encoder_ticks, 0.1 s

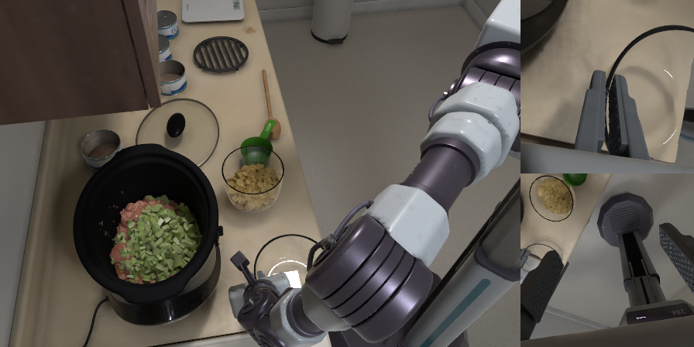R joints 158 -11 -135 85 -24 70 -157, 440 74 1423, 0 0 -100, 0 -100 0, 104. L joints -7 100 -66 102 16 26 65, 302 468 992, 45 -50 -74, -64 -76 12, 7. Torso joints 905. Camera 65 797 1869, 35 -50 -79, -81 -58 1
3846,1922,509,3013,1777,2847,258,104,1973,3188,1300,3213,2231,2341,2784,7,905

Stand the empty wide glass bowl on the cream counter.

3846,1922,509,3014,1777,2847,258,104,1971,3163,1309,3191,2217,2344,2778,0,905
